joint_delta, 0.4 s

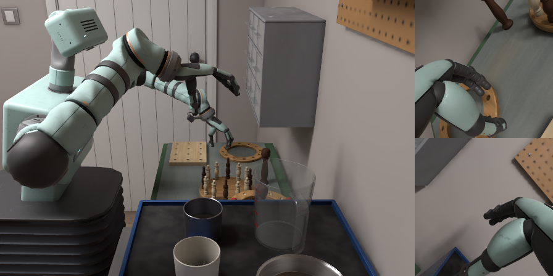R joints 91 92 -33 124 103 -87 76, 496 -235 444, 43 8 -90, 88 17 43, 81, tips 13 -10 103, 18 89 104, 3 90 105. L joints 45 86 -44 112 80 -52 44, 524 337 82, 0 0 -100, -96 27 0, 44, tips 12 -11 104, 20 -67 105, 6 -68 105. Torso joints 180. Base. Camera 484 -1071 710, -1 92 -39, 100 1 0

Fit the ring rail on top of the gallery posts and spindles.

R500500500500500499500500t500500500i500500500m500500500 L458510505343664594198501t500500500i500500500m500500500 B500500500
